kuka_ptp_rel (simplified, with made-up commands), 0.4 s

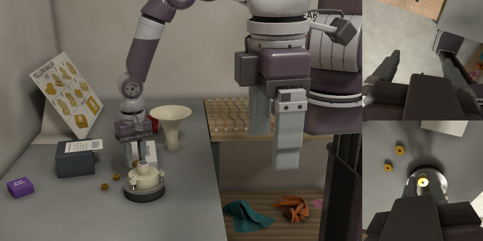R joints -11 49 34 74 0 23 79, 475 -106 898, 1 0 -100, -93 -37 -1, 30. L joints 51 -1 31 95 0 55 -51, 277 461 1195, -1 0 -100, 0 -100 0, 94. Torso joints 844. Base. Camera 430 899 1399, -8 -93 -36, -99 10 -3

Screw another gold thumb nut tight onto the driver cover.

R: PTP_REL {A1 -0.02, A2 -1.98, A3 -0.15, A4 1.23, A5 -0.05, A6 0.96, A7 -6.43}
R: GRIP(34.6)
